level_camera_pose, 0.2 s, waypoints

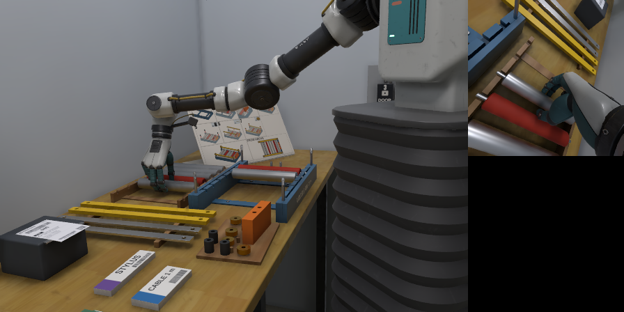R -218 350 1186, 11 95 28, -36 30 -89, 38, tips 15 21 124, 23 73 126, 6 73 126, -10 40 66, -22 39 60. Base. Camera 380, -1 22 97, 100 4 0
R446587546511595528464530411038t500500500i500500500m500500500r500500500l500500500 B500500500

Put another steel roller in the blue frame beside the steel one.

R446587546511595528464530411022t500511500i500494500m500494500l501501499
